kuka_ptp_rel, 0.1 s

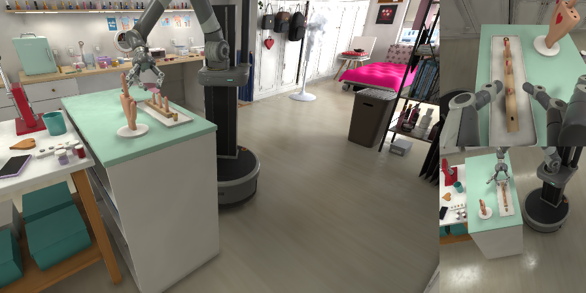R joints 33 19 -29 122 38 79 -72, 441 -261 936, 56 42 -72, 63 -78 4, 40, tips 0 -33 176, 30 125 157, 0 31 178, -30 123 158. Torso joints 664. Camera 1549 259 1238, -87 -15 -48, -16 99 -2

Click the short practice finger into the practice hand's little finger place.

PTP_REL {A1 0.41, A2 1.40, A3 0.40, A4 0.19, A5 1.30, A6 -0.56, A7 -1.37}
GRIP(40.3)
